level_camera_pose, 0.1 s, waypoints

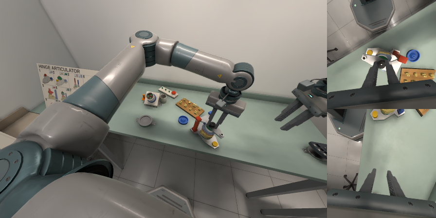R 519 391 280, -1 100 1, 18 0 98, 38. L 242 443 312, 0 100 0, -81 0 58, 25. Base. Head 25 47. Camera 563, 0 73 68, 100 0 0
R630598320499600501518500598038 L560611328500600500419500558025 B500500500 E500500

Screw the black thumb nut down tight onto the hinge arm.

L560611328500600500419500559037 B500501500 E498500
